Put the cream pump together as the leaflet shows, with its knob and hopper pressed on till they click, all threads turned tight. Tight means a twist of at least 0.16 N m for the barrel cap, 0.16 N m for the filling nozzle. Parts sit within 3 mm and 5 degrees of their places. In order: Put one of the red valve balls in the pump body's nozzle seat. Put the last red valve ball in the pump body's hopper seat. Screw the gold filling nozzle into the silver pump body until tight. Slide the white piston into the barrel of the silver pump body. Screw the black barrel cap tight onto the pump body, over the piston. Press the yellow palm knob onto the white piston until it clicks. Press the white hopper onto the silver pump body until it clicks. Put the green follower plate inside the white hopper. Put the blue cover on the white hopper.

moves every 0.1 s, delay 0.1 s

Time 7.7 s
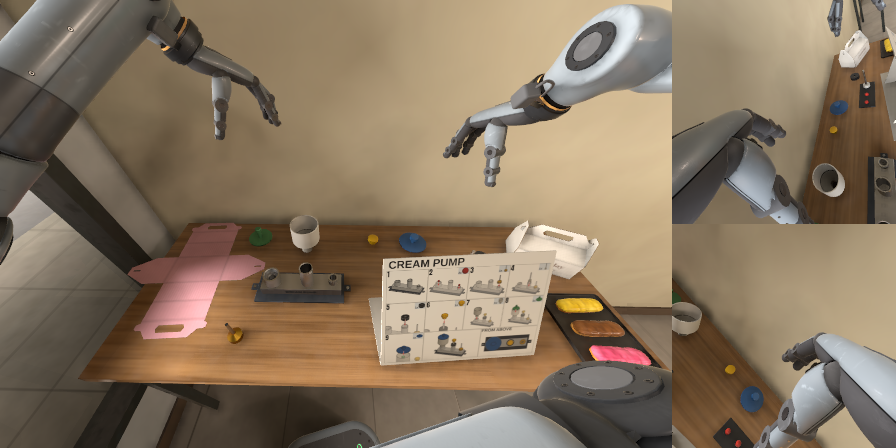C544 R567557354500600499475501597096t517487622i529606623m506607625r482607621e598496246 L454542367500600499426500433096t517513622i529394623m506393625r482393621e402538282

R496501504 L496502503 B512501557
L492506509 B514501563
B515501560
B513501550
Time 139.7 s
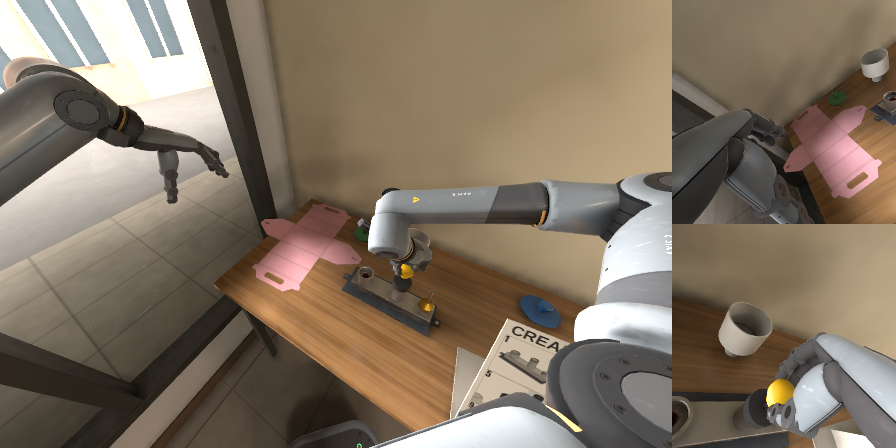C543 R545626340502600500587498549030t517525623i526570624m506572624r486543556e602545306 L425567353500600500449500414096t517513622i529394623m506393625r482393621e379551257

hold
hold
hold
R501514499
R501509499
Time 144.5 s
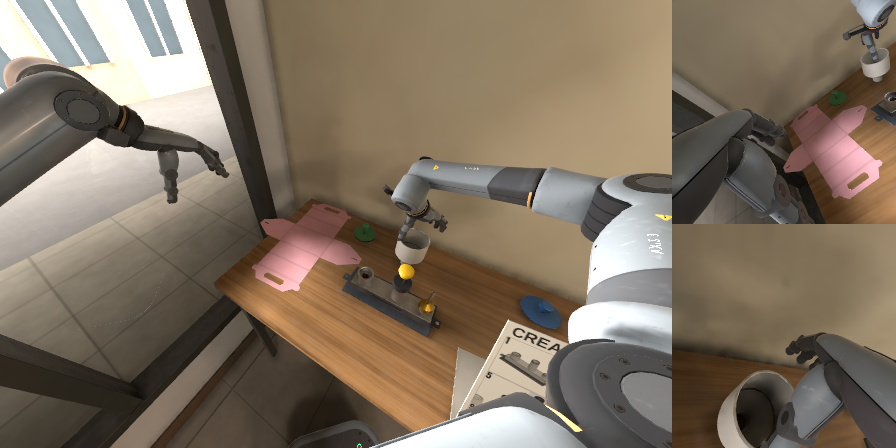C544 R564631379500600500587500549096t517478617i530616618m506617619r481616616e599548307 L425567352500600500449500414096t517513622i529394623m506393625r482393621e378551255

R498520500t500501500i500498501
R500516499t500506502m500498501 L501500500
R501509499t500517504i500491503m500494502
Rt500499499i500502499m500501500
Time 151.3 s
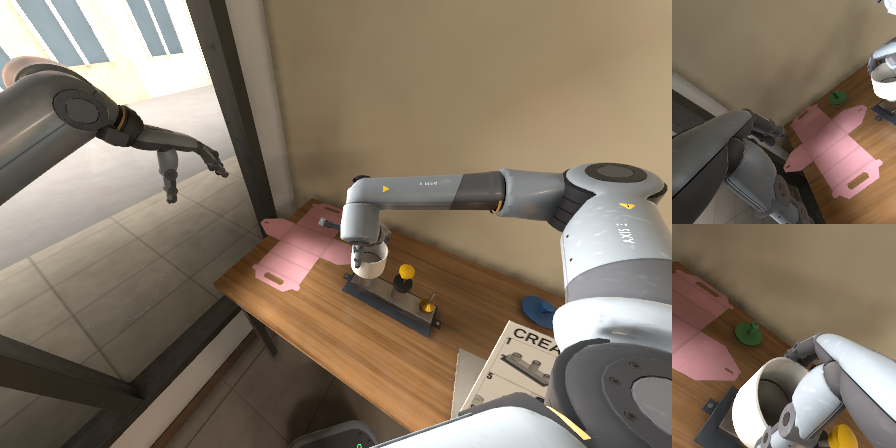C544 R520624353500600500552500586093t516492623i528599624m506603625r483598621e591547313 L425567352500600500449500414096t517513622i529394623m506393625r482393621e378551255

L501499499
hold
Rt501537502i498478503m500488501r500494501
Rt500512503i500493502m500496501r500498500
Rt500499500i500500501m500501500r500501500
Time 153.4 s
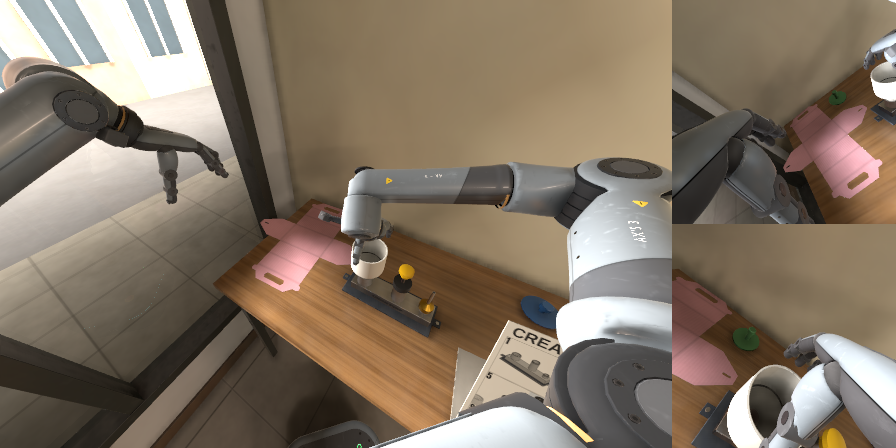C544 R520618354500600501551499586096t517481618i530612620m506613621r481613618e592545313 L425567352500600500449500414096t517513622i529394623m506393625r482393621e378551255

R503487542499496500500
R504494550500495500500 L501500501
R504502553500494500500
R504508553500494500500
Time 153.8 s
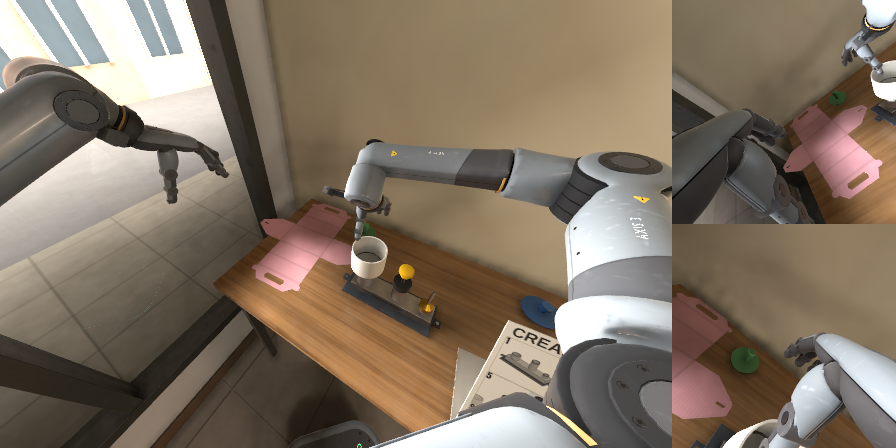C544 R521613373500600501545500589096t517481618i530612620m506613621r481613618e590543313 L425567352500600500449500414096t517513622i529394623m506393625r482393621e378551255

R504515551500494500500
R504522549501494500500
R504531543501494500500
R503539537501494500500
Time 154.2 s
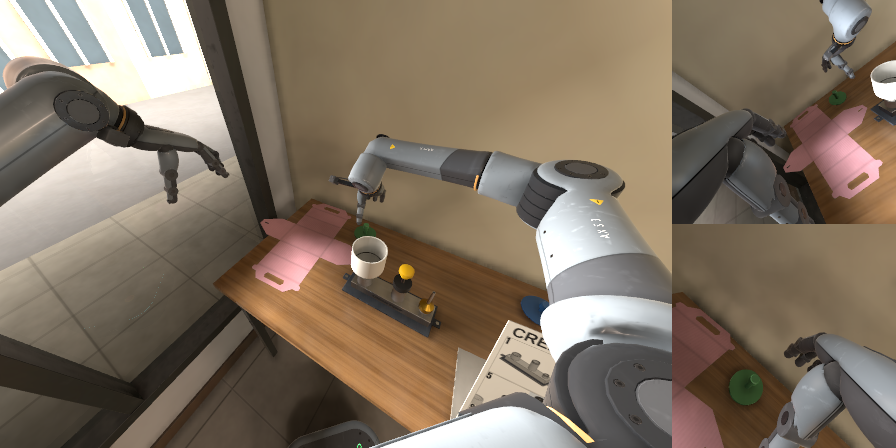C544 R522619393500600500537500593096t517481618i530612620m506613621r481613618e583548318 L425567352500600500449500414096t517513622i529394623m506393625r482393621e378551255

R502546528501494500500
R501549518501495500500
R501542509501496500500
R500531504
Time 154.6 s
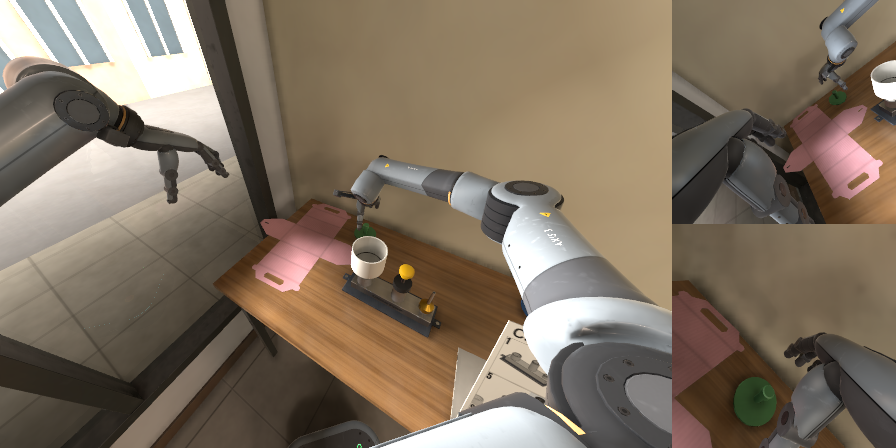C544 R523640407500600500529500596096t517481618i530612620m506613621r481613618e574559321 L425567352500600500449500414096t517513622i529394623m506393625r482393621e378551255

R500517500501499500500
R500506499
hold
L500500500
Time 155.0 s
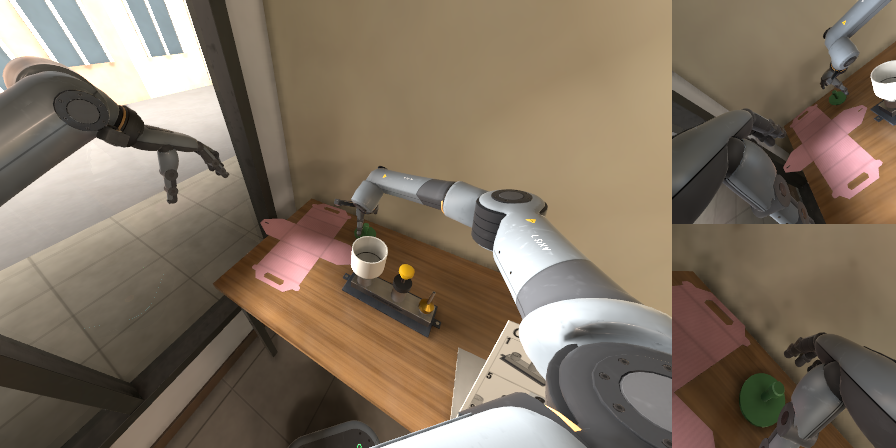C544 R523646407500600501527499596096t517481618i530612620m506613621r481613618e571563321 L425567352500600500449500414096t517513622i529394623m506393625r482393621e378551255

hold
Rt500501501i500499501r500499500
Rt500503502i500497502m500498501r502480502
Rt500505503i499495503m500496502r505443489
Rt500506503i499495503m500495503r505433464
Rm500496503r503452449
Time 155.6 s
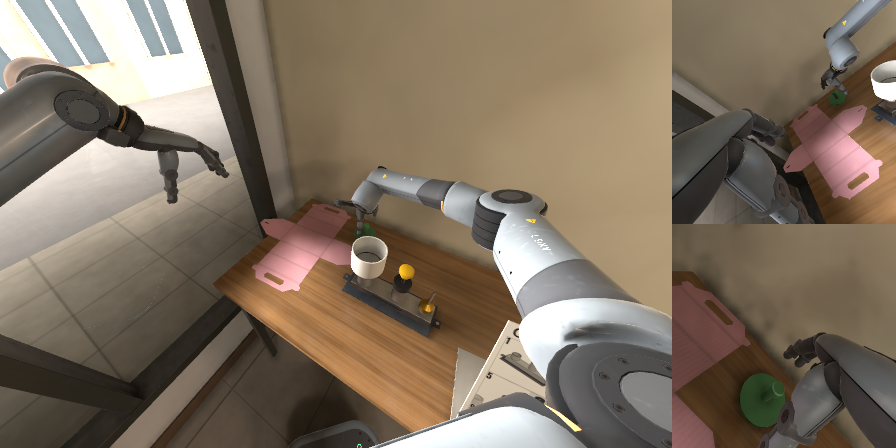C544 R523646407500600501527499596096t517483620i529610622m506611622r484588620e571563321 L425567352500600500449500414096t517513622i529394623m506393625r482393621e378551255

Rr501482460
Rr500497481
Rm500499500r500500494
R501501501t500502501i500497501m500497500
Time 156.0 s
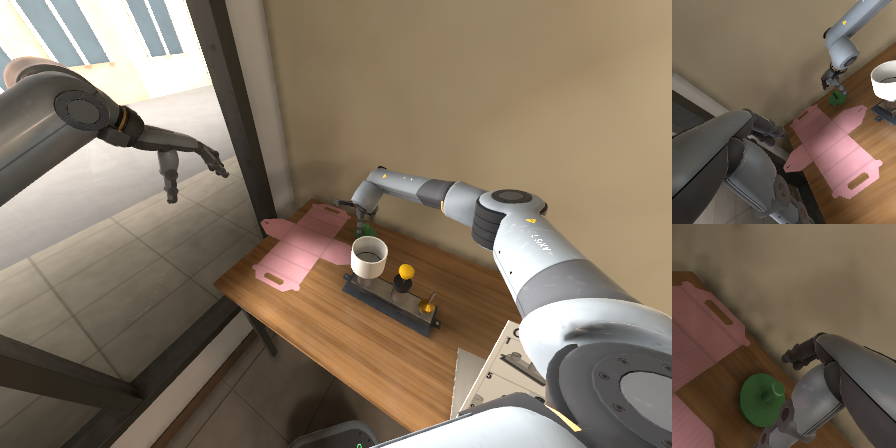C544 R523646407500600501527499596096t517487622i529605624m506608625r487540569e571563321 L425567352500600500449500414096t517513622i529394623m506393625r482393621e378551255

R503505505t499508502i499492501m500491500
R506509511t499511502i499489501m500488500
R508513514t500510501i499490500m500489500
R508516514499500501500t500512500i500495498m500489500
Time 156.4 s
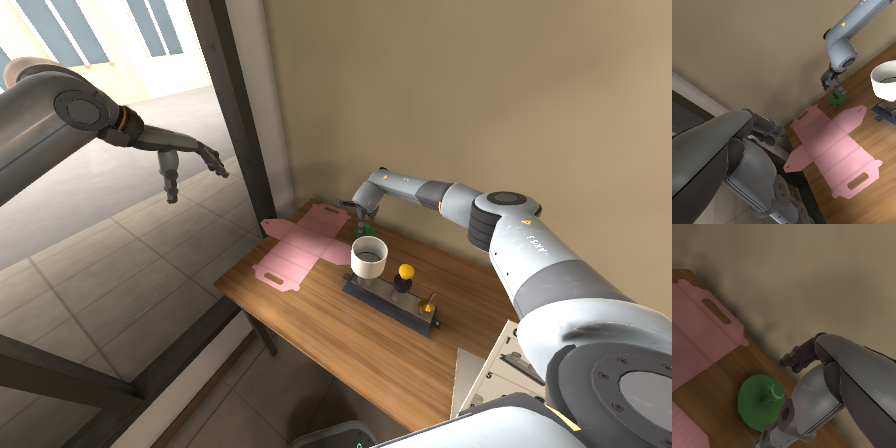C544 R524647409500600501527499596091t517492623i528598626m506602625r487541567e569565321 L425567352500600500449500414096t517513622i529394623m506393625r482393621e378551255

R506517509t500510500i500495499m500489500
R502514503t500510499i499491499m500489499
R500508500t500511500i499489500m500488500
Rt500510500i499489500m500488500
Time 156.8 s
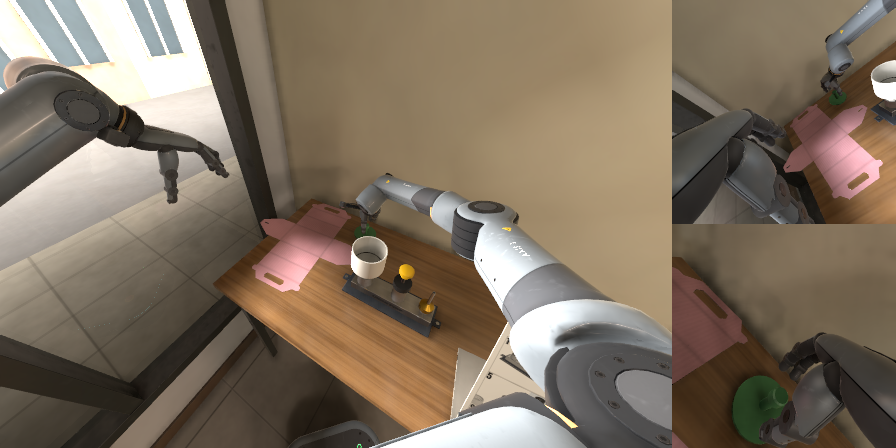C544 R527654414499600499527501596066t517506624i527589625m506587625r487541567e564570321 L425567352500600500449500414096t517513622i529394623m506393625r482393621e378551255

Rt500510500i499489500m500490500
Rt500508500i500495500
Rt500502500i500496500
Rt500502500i500498500
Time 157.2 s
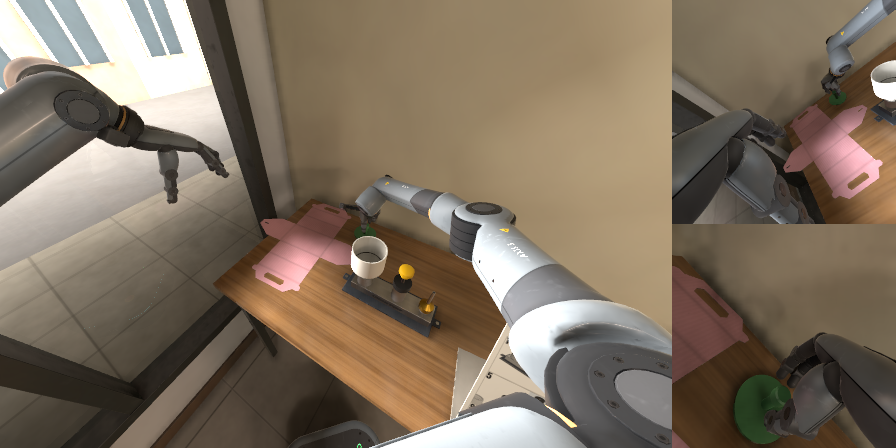C544 R527655414499600500527500596038t517519624i526574625m506573625r487541567e563570321 L425567352500600500449500414096t517513622i529394623m506393625r482393621e378551255

Ri500497500m500498500
Rt500502500i500497500m500497500
Rt500507500i499492500m500492500
Rt500512500i499487500m500488500
Rt500512500m500489500
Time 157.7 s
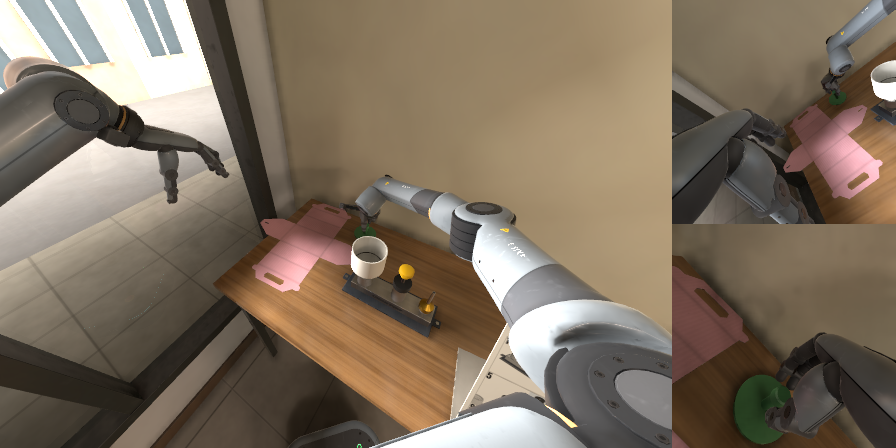C544 R527655414499600500527500596031t517522624i526569625m506569625r487541567e563570321 L425567352500600500449500414096t517513622i529394623m506393625r482393621e378551255

Rt500510500m500494500
Rt500504499i500498499m500498499
Rt501510496i500496498m500496497r500500497
Rt501515495i499493497m500492496
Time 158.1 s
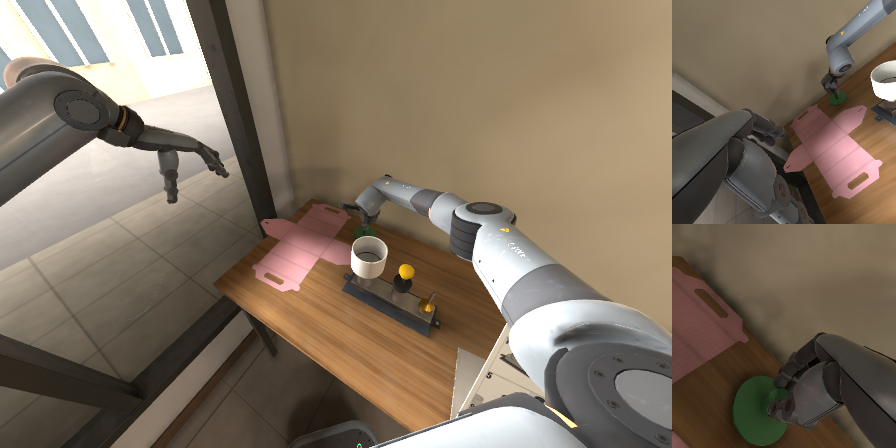C544 R527655414499600500527500596017t517528625i525561625m506563626r487541567e564570321 L425567352500600500449500414096t517513622i529394623m506393625r482393621e379551255

Rt501515495i499492497m500492496r500500497
R500497500t501516495i499491497m500491496r500500497
R500488500500501500500r500500497
R500477499501503500500m500491497r500500497
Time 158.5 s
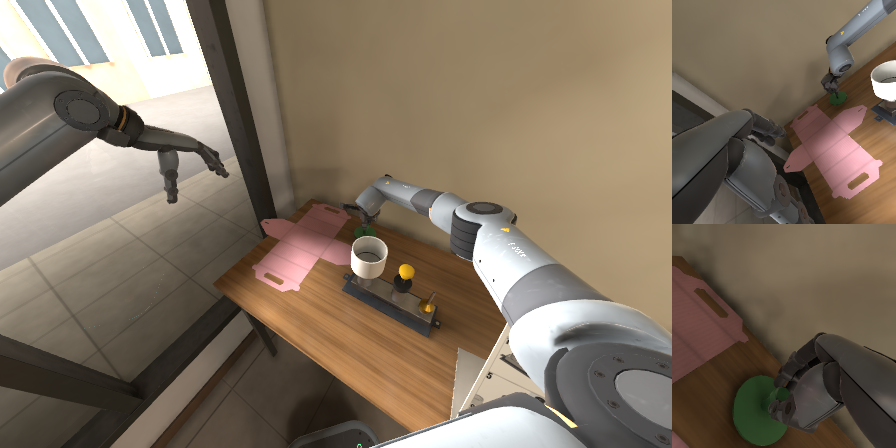C544 R527655414499600500527501596015t517529623i525560625m506562625r487541563e564570321 L425567352500600500449500414096t517513622i529394623m506393625r482393621e378551255

R499464496501506500500r500500497
R499456493500508500500
R499452489499510500500r500501497
R498452485499511500500
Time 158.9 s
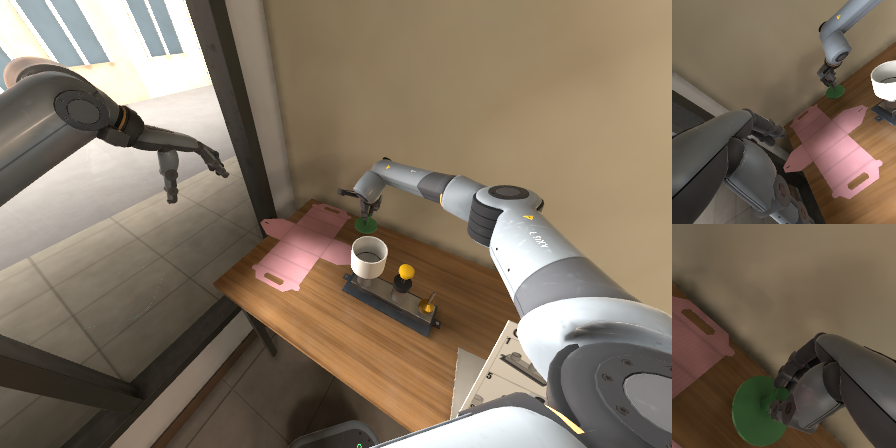C544 R526639412499600501537500593015t517529623i525560624m506562625r487541559e569562322 L425567352500600500449500414096t517513622i529394623m506393625r482393621e378551255

R497453480500512500500
R497456475500513500500t502516495m500491496r500501499
R497459470499514500500
R496462466499514500500
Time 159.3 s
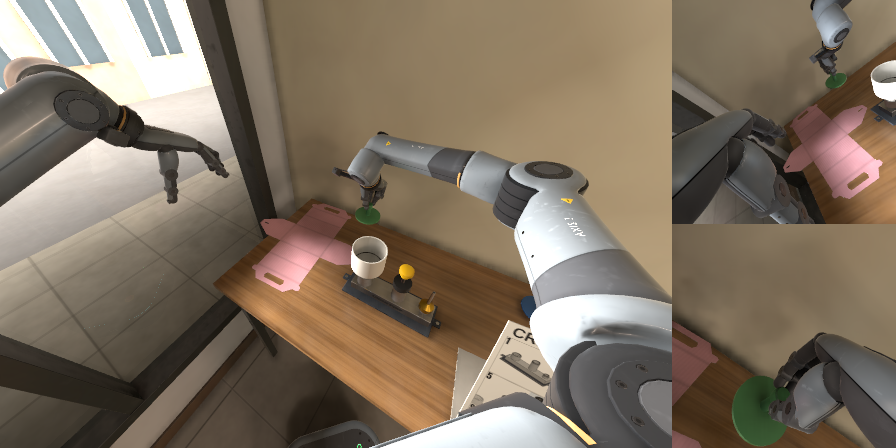C544 R526619403499600501553499585015t517529623i525560624m506562625r487542557e576550321 L425567352500600500449500414096t517513622i529394623m506393625r482393621e379551255

R495466462499514499500
R495470459499514499500
R495475457499514500500
R495480455499513500500
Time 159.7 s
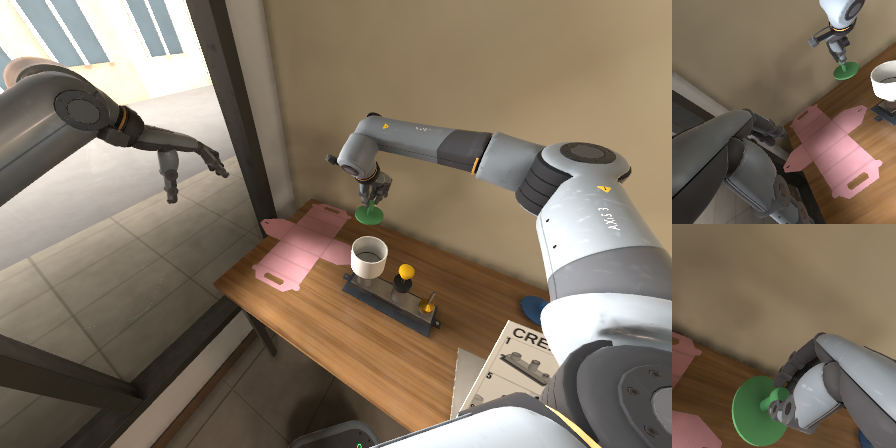C544 R524605386500600501570499571015t517529623i525560624m506562625r486542557e580542319 L425567352500600500449500414096t517513622i529394623m506393625r482393621e379551255

R495485452499513500500
R495489451499512500500e503491497
R495496451499511500500e501486497
R495504455499509500500e497482498
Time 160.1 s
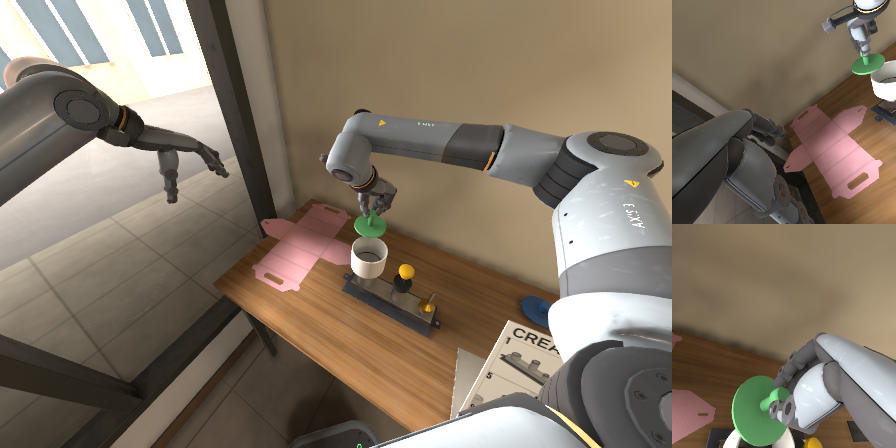C544 R523599365500600502582499557015t517529623i525560624m506562625r486542557e583538316 L425567352500600500449500414096t517513622i529394623m506393625r482393621e378551255

R496511467499507500500e494486500
R498513480499505499500e495492501
R498509491e495497502 L499500500
R499503498 L500500500
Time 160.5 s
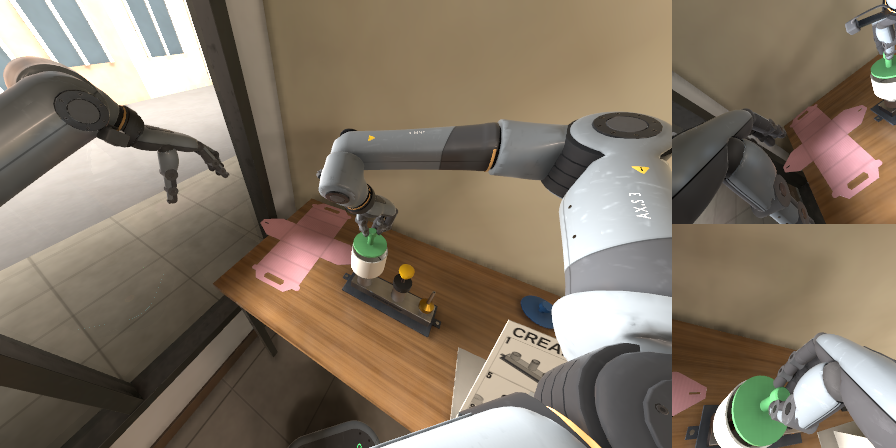C544 R522603352501600501587499549015t517529623i525560624m506562625r486542557e582532316 L425567352500600500449500414096t517513622i529394623m506393625r482393621e379551255

L501500500
hold
R501501500
R501506502499500500500
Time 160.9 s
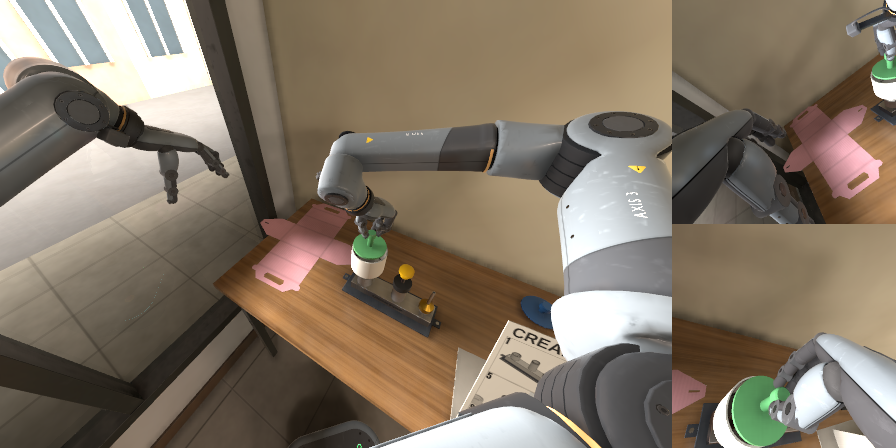C544 R522603352501600501587499549015t517529623i525560624m506562625r486542557e581532316 L425567352500600500449500414096t517513622i529394623m506393625r482393621e378551255

R502510503498500499500
R501511502
R500512500
R500516499
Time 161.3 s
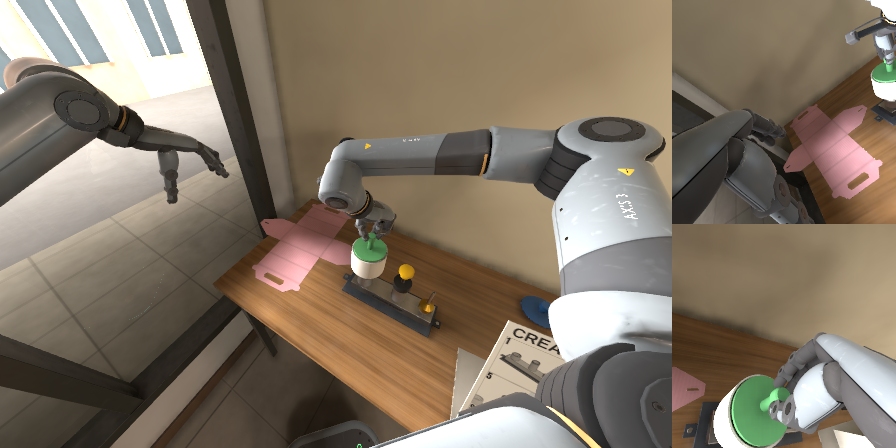C544 R522608353502600499587499549015t517529623i525560624m506562625r486542557e581534317 L425567352500600500449500414096t517513622i529394623m506393625r482393621e378551255

R500521500
R500525500
R501526500
R500524500
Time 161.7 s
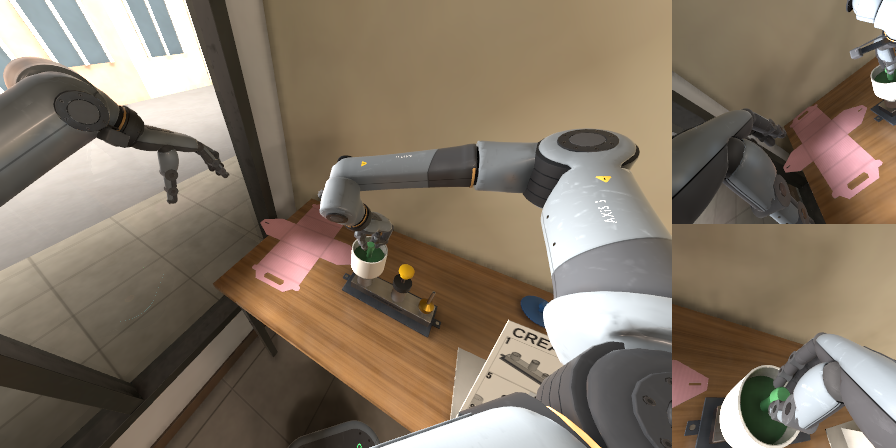C544 R522618353502600499587499549015t517529623i525560624m506562625r486542557e579538319 L425567352500600500449500414096t517513622i529394623m506393625r482393621e378551255

R500520499
R500511499
hold
hold
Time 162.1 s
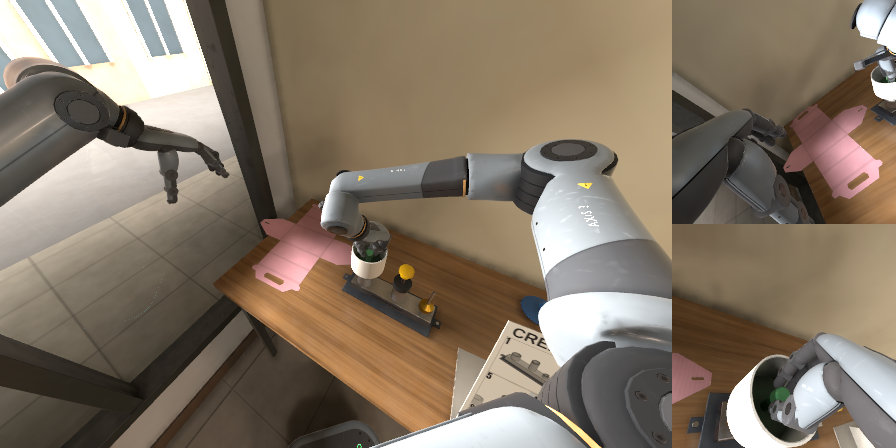C544 R522624353502600499587499549015t517529623i525560624m506562625r486542557e578542320 L425567352500600500449500414096t517513622i529394623m506393625r482393621e378551255

hold
Rt502511497i500495498m500493497
Rt501503499i500499499m500498499
Rt500499500i500501500m500501500
Rt500499500i500501500m500502500
Rt500499500i500502500m500502500
Rt500498500i500503500m500502500
Rt500497500i500504500m500504500
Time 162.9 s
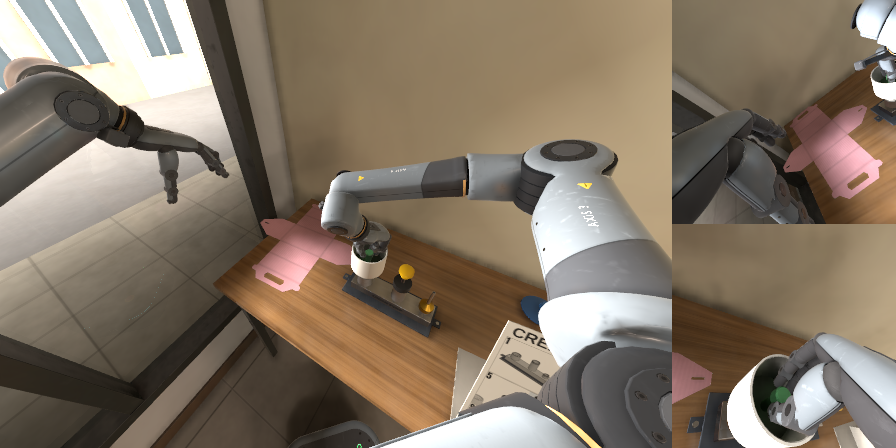C544 R522624353502600499587499549020t517527623i525562624m506564625r486542557e578542320 L425567352500600500449500414096t517513622i529394623m506393625r482393621e378551255

Rt500497500m500503500
Rt500499500i500504500m500503500r500499504
Rt500501500
R501497500m500502500
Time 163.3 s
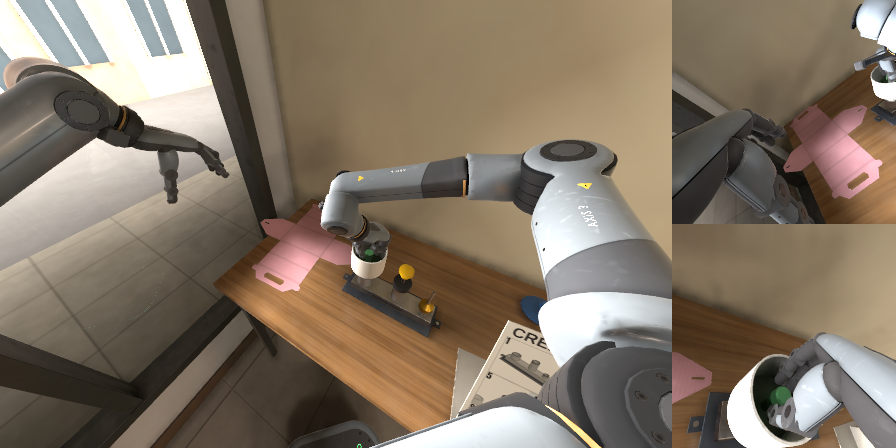C544 R522624353502600499587499549026t517524623i525567624m506567624r487542559e578542320 L425567352500600500449500414096t517513622i529394623m506393625r482393621e379551255

R501489500m500502500
R503480500m500502500
R510474498r500499502
R521474495m500499500r500499504
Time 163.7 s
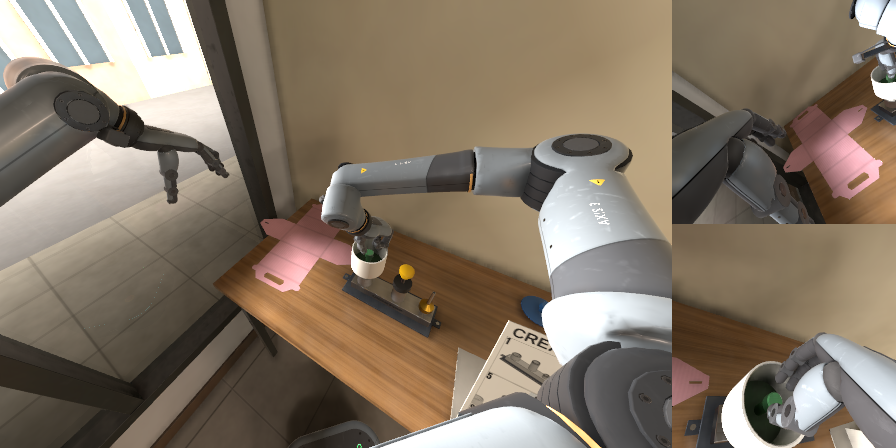C544 R523618353502600499587499549026t517525623i525568624m506569624r487541561e579540319 L425567352500600500449500414096t517513622i529394623m506393625r482393621e379551255

R537483493m500499500r500499504
R550494492r500500503
R555502491r500500502
R554506490
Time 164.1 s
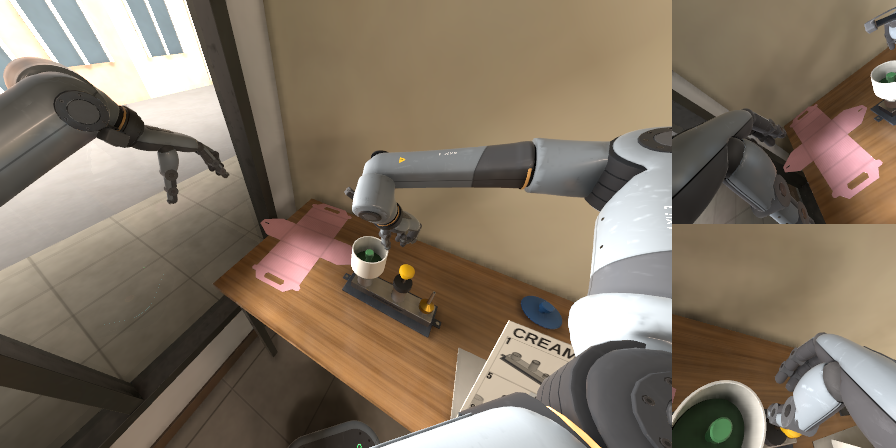C544 R541612350501600499587499549026t517525623i525568624m506568624r487540565e593534310 L425567352500600500449500414096t517513622i529394623m506393625r482393621e379551255

R553508490r500500501
R552509491 L498500500
R551510491
R552512490
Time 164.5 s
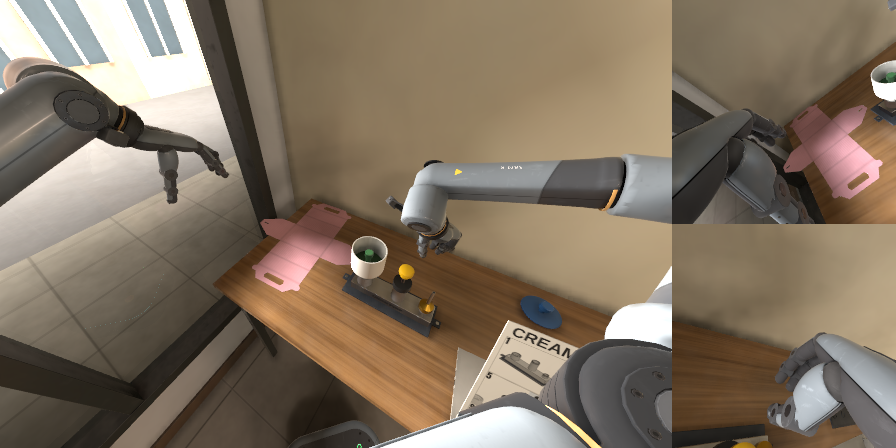C544 R564616346501600499587500549026t517525623i525568624m506568624r487540566e609532293 L424567352500600500449500414096t517513622i529394623m506393625r482393621e378551255

R553513491
R553513491
R552514491
R552514490 L500500500
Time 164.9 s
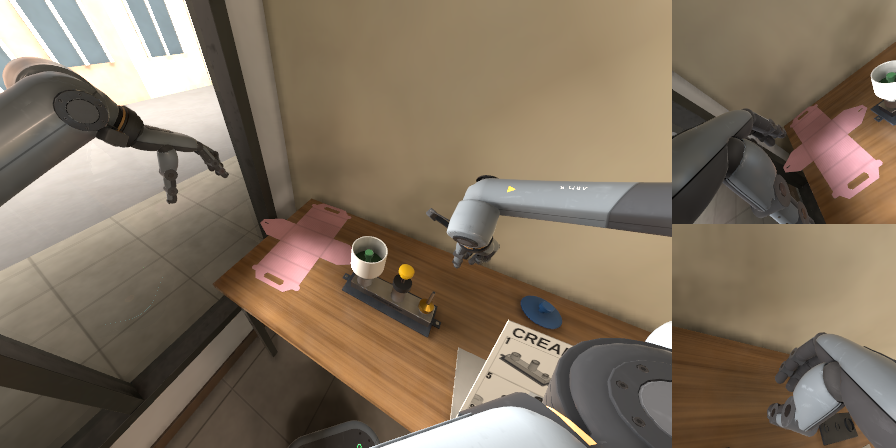C544 R587622343501600499587500549026t517525623i525568624m506568624r487540566e617530276 L424567352500600500449500414096t517513622i529394623m506393625r482393621e378551255

R552515490
R551516490e504498475
R551516491
R550516492501501501500
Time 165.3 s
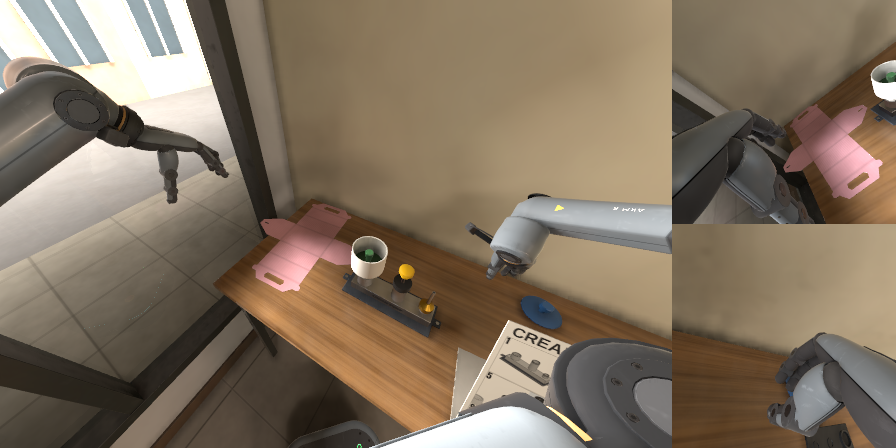C544 R610629339501600499587500549026t517525623i525568624m506568624r487540566e620528263 L425567352500600500449500414096t517513622i529394623m506393625r482393621e378551255

R551518490
R550518491500500500500
R549519491
R548521491
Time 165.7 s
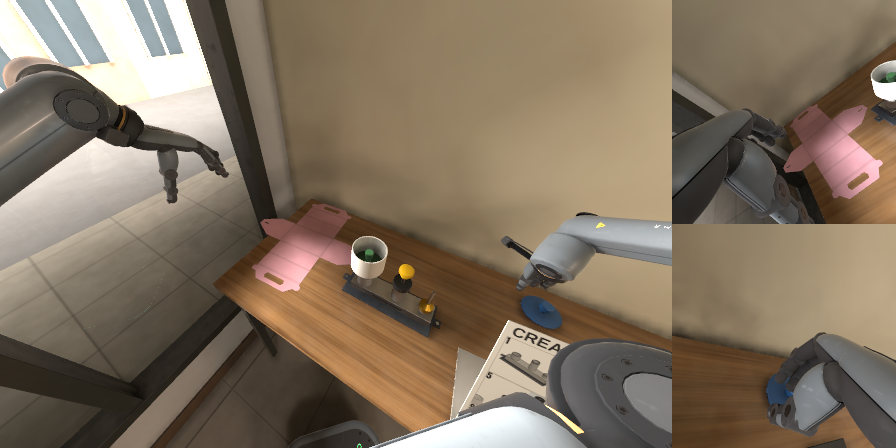C544 R632637335500600499587501549026t517526623i525568624m506568624r487540566e620527259 L425567352500600500449500414096t517513622i529394623m506393625r482393621e378551255

R547523491
R544523492
R533521495
R521518497
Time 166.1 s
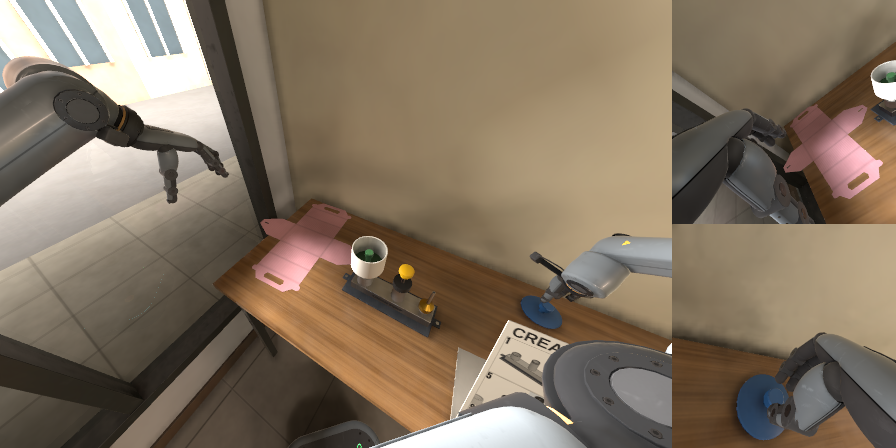C544 R650646332499600499587501549026t517526623i525568624m506568624r487540566e620530264 L425567352500600500449500414096t517513622i529394623m506393625r482393621e378551255

R509510499 L499500499
L499500499
hold
hold
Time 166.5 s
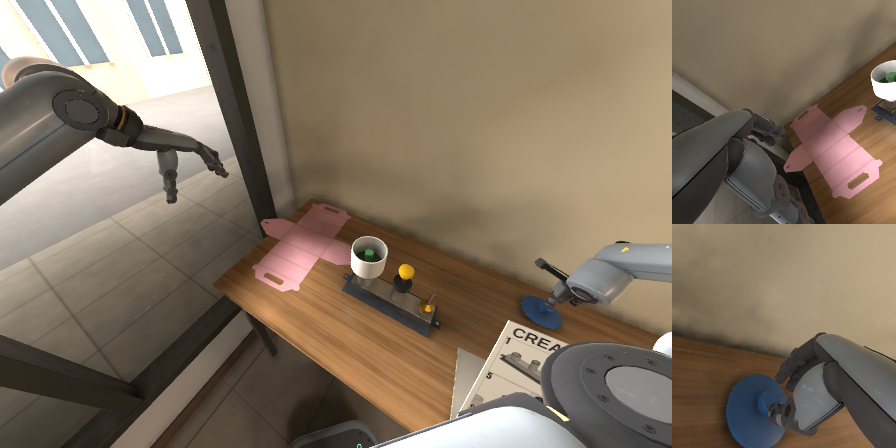C544 R656651332500600499587501549026t517526623i525568624m506568624r487540566e620532268 L424567352500600500449500414096t517513622i529394623m506393625r482393621e378551255

R501508499501500500500t500496500i500504500m500504500 L501500500
R503517500t500492500i501508500m500508500
R503519500
R501516501
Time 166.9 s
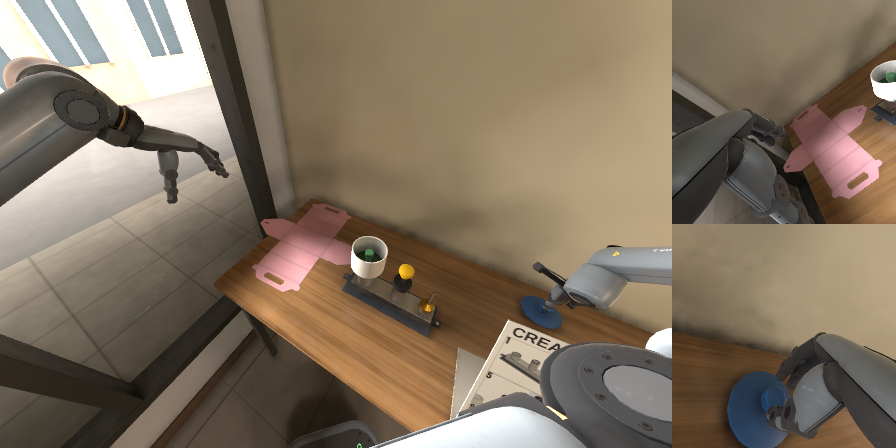C544 R656656332499600500587501549036t517521623i526573624m506573624r487540566e620534271 L425567352500600500449500414096t517513622i529394623m506393625r482393621e378551255

R500509500
hold
hold
R500500500
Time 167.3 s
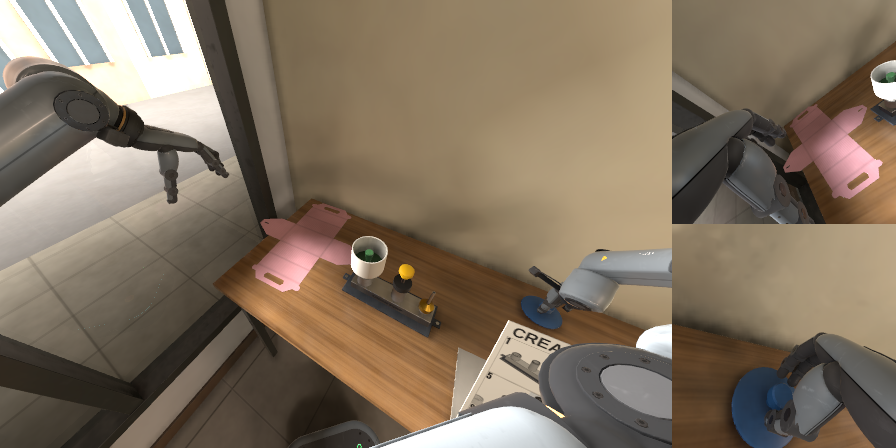C544 R656659331500600500587500549042t517518623i526576624m506576624r487540566e619537274 L425567352500600500449500414096t517513622i529394623m506393625r482393621e378551255

Rt500503500i500498500m500497500
Rt500509500i499493500m500492500
Rt500512500i499489500m500488500
Rt500511500i499489500m500489500
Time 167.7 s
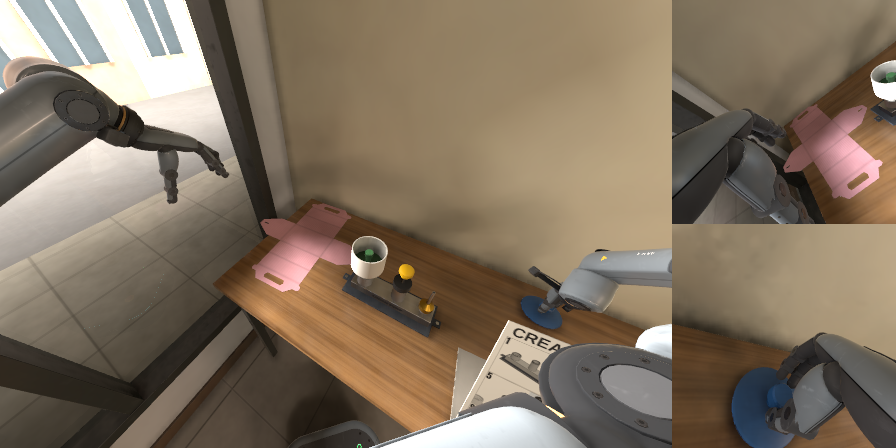C544 R656659331500600500587500549032t517523623i526572624m506571625r487540566e619537274 L425567352500600500449500414096t517513622i529394623m506393625r482393621e378551255

Rt500501500i500501500m500500499
Rt501506498i500501499m500499498r500500498
Rt501512496i500499499m500496497r500500497
Rt501513496i500496498m500494497
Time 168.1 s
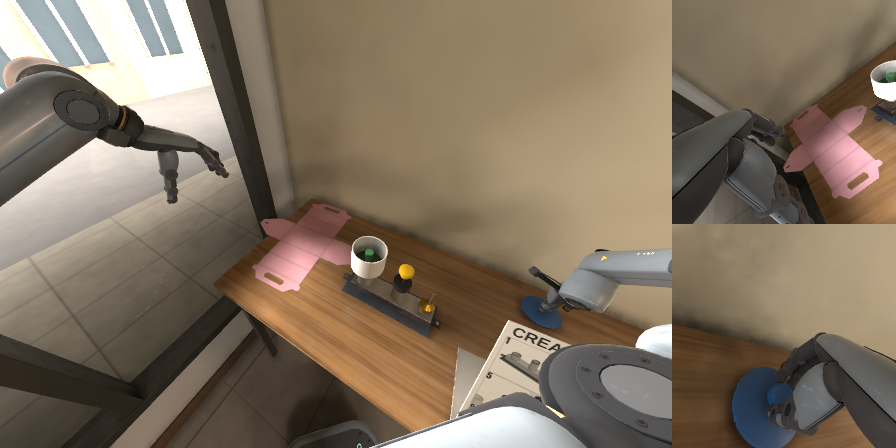C544 R656659331500600500587500549026t517526623i525569624m506569624r487540565e619537274 L425567352500600500449500414096t517513622i529394623m506393625r482393621e378551255

R499497500t501513497i499493499m500490498r500500497
R496489500m500490497r500500497
R491479501t500510498i500495499m500492498
R479471503t500508498i500497499m500494498r500500497
